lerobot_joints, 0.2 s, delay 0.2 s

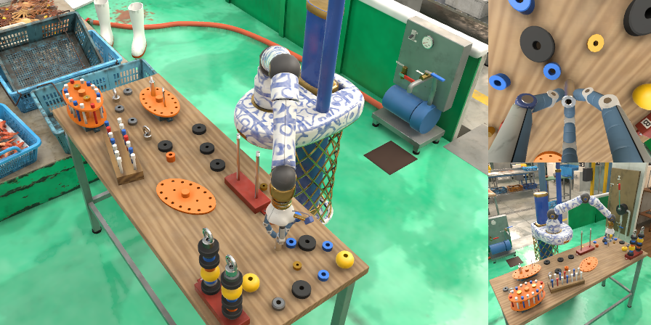R joints -57 57 -3 76 4 47 52, 382 464 66, 0 0 -100, 100 0 0, 15, tips 0 -17 146, 13 7 146, -12 7 146. Torso joints 578. Base. Camera 1091 1262 1326, -43 -61 -67, -82 58 1
{"j1.pos": -57.1, "j2.pos": 57.0, "j3.pos": -3.3, "j4.pos": 75.8, "j5.pos": 4.1, "j6.pos": 47.2, "j7.pos": 52.5, "grip.pos": 11, "thumb_x.pos": 0.0, "thumb_y.pos": -17.4, "thumb_z.pos": 146.1, "index_x.pos": 13.0, "index_y.pos": 7.2, "index_z.pos": 146.1, "middle_x.pos": -12.3, "middle_y.pos": 7.0, "middle_z.pos": 146.1, "t1.pos": 577.6, "forward.pos": 0.0, "left.pos": 0.0, "turn_left.pos": 0.0}

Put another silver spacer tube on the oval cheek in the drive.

{"j1.pos": -57.1, "j2.pos": 55.9, "j3.pos": -3.3, "j4.pos": 76.1, "j5.pos": 4.0, "j6.pos": 48.0, "j7.pos": 52.5, "grip.pos": 0, "thumb_x.pos": 0.0, "thumb_y.pos": -3.0, "thumb_z.pos": 138.8, "index_x.pos": -4.1, "index_y.pos": -3.0, "index_z.pos": 135.2, "middle_x.pos": 5.2, "middle_y.pos": -2.5, "middle_z.pos": 134.8, "t1.pos": 577.7, "forward.pos": -0.1, "left.pos": -0.2, "turn_left.pos": 0.0}
